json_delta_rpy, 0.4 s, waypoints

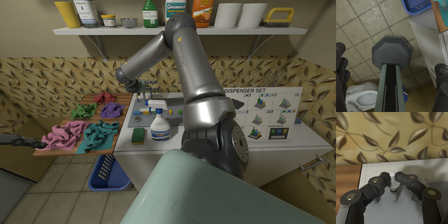R 602 -601 1006, 44 -75 -50, -86 -51 1, 4, tips 0 -11 146, 23 102 129, 0 11 148, -23 102 129. L 485 29 1132, 0 0 -100, 0 -100 0, 126, tips 0 76 145, 23 -74 147, 0 -74 147, -23 -74 147. Base. Head -61 42. Camera 96 -74 1407, 36 -64 -68, -87 -49 0

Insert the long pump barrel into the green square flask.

{"right": {"position": {"x": 0.0, "y": 0.0, "z": 2.0}, "rotation": {"roll": 0.2, "pitch": 0.1, "yaw": -0.3}, "grip": 0.00, "thumb": {"thumb_x": 0.0, "thumb_y": 15.7, "thumb_z": -9.4}, "index": {"index_x": 0.0, "index_y": -8.2, "index_z": 6.8}, "middle": {"middle_x": 0.0, "middle_y": -24.6, "middle_z": -14.6}, "ring": {"ring_x": 0.0, "ring_y": -8.2, "ring_z": 6.8}}, "left": {"position": {"x": 0.3, "y": 0.0, "z": -0.3}}}
